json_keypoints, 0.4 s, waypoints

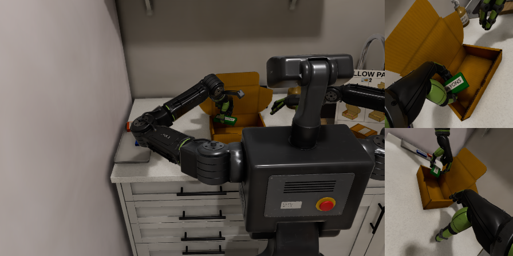R 480 -100 1031, 14 21 -97, 57 78 25, 96, tips 15 -12 123, 21 106 124, 4 106 125, -13 107 122, -28 104 102. L 520 142 1025, 0 1 -100, -90 44 1, 40, tips 15 -18 124, 24 -73 126, 6 -73 125, -10 -42 56, -22 -41 51. Base. Camera -603 257 1744, 82 2 -56, 0 -100 -4
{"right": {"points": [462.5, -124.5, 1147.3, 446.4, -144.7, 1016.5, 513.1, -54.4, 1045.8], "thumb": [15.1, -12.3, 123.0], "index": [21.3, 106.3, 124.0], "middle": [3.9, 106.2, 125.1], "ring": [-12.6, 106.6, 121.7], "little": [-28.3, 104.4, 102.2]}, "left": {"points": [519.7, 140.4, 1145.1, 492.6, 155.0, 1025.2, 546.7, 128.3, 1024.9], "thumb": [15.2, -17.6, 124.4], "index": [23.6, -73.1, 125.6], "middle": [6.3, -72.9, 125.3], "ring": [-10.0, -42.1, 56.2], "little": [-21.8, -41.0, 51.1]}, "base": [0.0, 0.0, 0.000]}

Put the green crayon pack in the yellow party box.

{"right": {"points": [462.5, -124.9, 1147.1, 446.4, -145.2, 1016.4, 513.1, -54.8, 1045.7], "thumb": [15.4, -12.1, 122.8], "index": [21.3, 105.5, 124.4], "middle": [4.2, 106.9, 124.8], "ring": [-12.7, 106.8, 121.6], "little": [-27.9, 105.0, 101.7]}, "left": {"points": [540.8, 52.7, 1140.6, 520.2, 64.2, 1020.7, 561.1, 43.4, 1020.5], "thumb": [16.7, -30.2, 122.4], "index": [22.8, -66.6, 124.5], "middle": [6.2, -66.3, 123.5], "ring": [-10.0, -42.7, 55.6], "little": [-21.2, -40.6, 51.3]}}
